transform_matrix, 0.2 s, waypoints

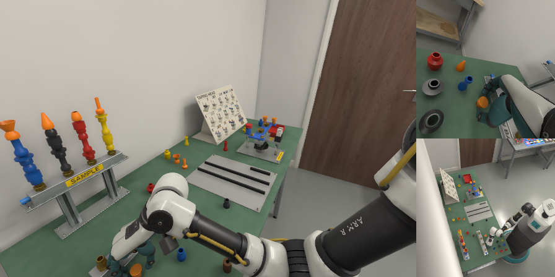R 487 -210 28, 0 1 -100, 89 46 0, 40, tips 15 20 124, 24 74 125, 7 75 125, -10 40 66, -21 39 60. Base. Camera 264 20 510, 16 -88 -44, -99 -17 -1
matrix: -0.461 0.887 0.000 0.487 0.887 0.461 0.007 -0.210 0.006 0.004 -1.000 0.028; gripper: 0.040; thumb: 0.015 0.020 0.124; index: 0.024 0.074 0.125; middle: 0.007 0.075 0.125; ring: -0.010 0.040 0.066; little: -0.021 0.039 0.060
base: 0.000 0.000 0.000

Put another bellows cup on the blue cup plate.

matrix: -0.461 0.888 0.002 0.487 0.888 0.461 0.006 -0.210 0.004 0.004 -1.000 0.022; ring: -0.010 0.040 0.065
